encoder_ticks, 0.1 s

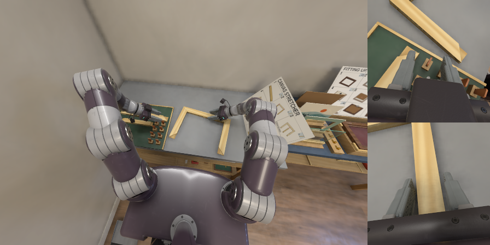R joints 9 57 27 58 -116 -58 -134, 578 -101 25, 16 75 -64, 98 -20 0, 50. L joints 31 32 22 99 -121 -56 33, 449 237 111, 26 -68 -69, -93 -36 1, 46. Torso joints 731. Base. Camera 14 11 735, 55 8 -83, 15 -99 0
2155,2699,2351,2713,732,1387,522,50,2402,2414,2299,3179,675,1412,2418,46,731,0,0,2048

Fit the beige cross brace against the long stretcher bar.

2155,2700,2351,2712,732,1387,523,50,2472,2519,2234,3045,518,1294,2448,46,731,0,0,2048
